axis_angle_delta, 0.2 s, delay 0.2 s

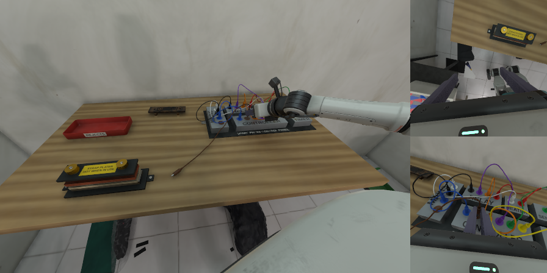R 552 -499 74, 78 -16 -60, -20 -98 0, 12. L 411 326 287, 0 0 -100, 0 -100 0, 128. Base. Head -29 42. Camera 144 -40 439, 66 -36 -66, -48 -88 0

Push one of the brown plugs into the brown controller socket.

right position: -0.1 -0.1 -1.6; rotation: 0.54 0.84 -0.08 0.6; gripper: 0.0
